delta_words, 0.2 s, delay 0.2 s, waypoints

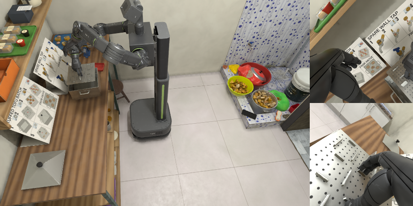R -584 1108 1144, 1 100 0, 19 0 -98, 60, tips 12 3 104, 20 75 105, 5 75 105, -8 36 47, -18 35 43. L -521 830 1038, 0 100 0, 99 0 13, 81, tips 13 10 103, 18 -89 104, 3 -90 105, -11 -90 102, -24 -88 86. Base. Camera 1266, 0 80 60, 100 0 0

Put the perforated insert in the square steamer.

R down 19 near 9 ccw 1 close 15t501519499i499492500m500491499r500500500l501499501 L away 1 tipaway 0 B500500500
